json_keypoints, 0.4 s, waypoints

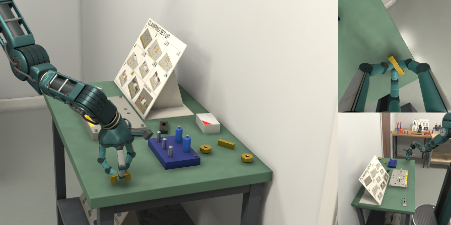R 341 -462 32, 5 -10 -99, -93 -36 -1, 11, tips 0 -12 149, 15 9 151, -9 5 149. Base. Camera -165 -1744 787, 42 82 -38, 90 -44 3
{"arm": {"points": [335.1, -451.0, 151.1, 355.2, -456.9, 31.9, 326.8, -467.9, 31.6], "thumb": [0.0, -12.0, 148.5], "index": [15.4, 8.9, 151.3], "middle": [-9.5, 5.5, 148.6]}, "base": [0.0, 0.0, 0.000]}

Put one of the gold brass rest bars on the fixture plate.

{"arm": {"points": [325.1, -411.5, 217.7, 354.4, -441.0, 104.7, 335.9, -448.5, 103.6], "thumb": [0.0, -4.9, 144.4], "index": [-4.6, -2.1, 139.3], "middle": [3.6, -1.6, 140.6]}}
